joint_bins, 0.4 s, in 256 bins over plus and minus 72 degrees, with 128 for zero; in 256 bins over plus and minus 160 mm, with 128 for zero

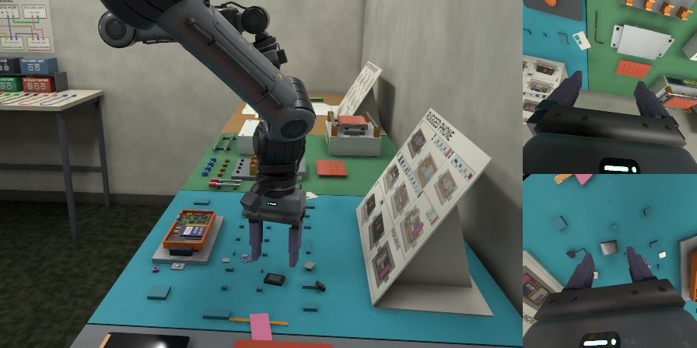R joints 23 54 -73 94 -47 -35 34, 286 -308 54, -1 0 -100, -97 25 1, 59. L joints -41 -3 3 139 -8 -79 3, 276 248 256, 34 0 -94, 0 100 0, 94. Torso joints 743. Base. Camera 313 -1079 458, -6 95 -31, 100 7 1

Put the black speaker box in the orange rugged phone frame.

127 125 127 121 132 129 123 138 128 128 128 128 128 128 128 255 128 128 128 128
